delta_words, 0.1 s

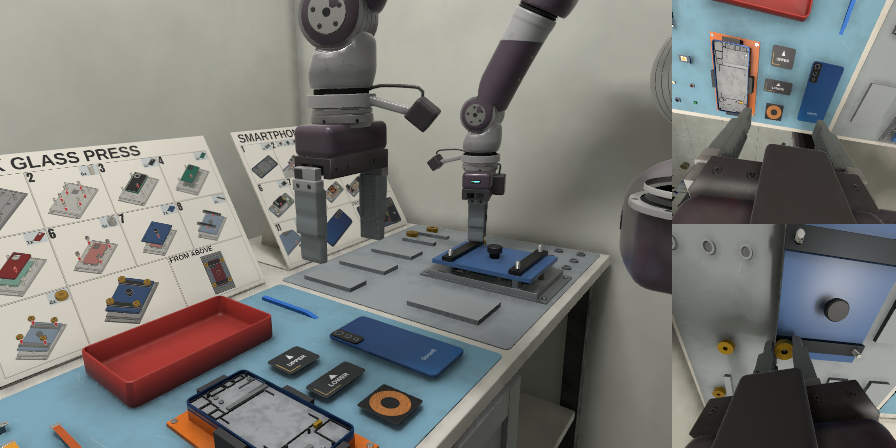R 263 260 895, 0 100 1, -40 0 -92, 25. L 5 147 503, -1 100 1, 65 0 76, 88. Base. Camera 322, -1 25 97, 100 4 0

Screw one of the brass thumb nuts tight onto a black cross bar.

R right 0 tipleft 1 open 11 L right 0 tipaway 0 B500500500
